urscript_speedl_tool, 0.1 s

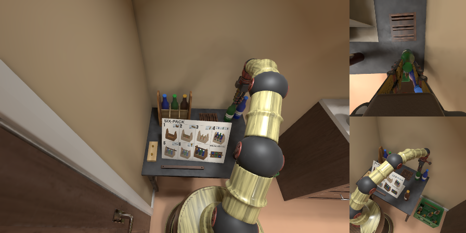R 430 777 731, 0 100 0, 3 0 100, 29. Base. Camera 1764, 0 80 60, 100 0 0

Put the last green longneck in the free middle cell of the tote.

speedl(in_tool([0.000, -0.001, -0.064, 0.00, 0.00, 0.00]), a=5)
rq_move(255)
set_base([0.000, 0.000, 0.00])
